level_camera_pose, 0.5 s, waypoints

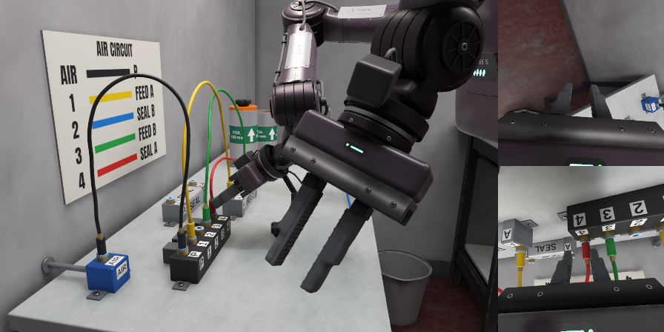R -57 270 756, -72 63 30, -40 -1 -92, 27. L 40 165 298, -50 85 -17, -74 -32 60, 27. Base. Camera 356, 0 26 97, 100 1 0
R486568439428563530460499408027 L510541325450585483426468560027 B500500500

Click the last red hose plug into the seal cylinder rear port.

R494563450424559527442455432027
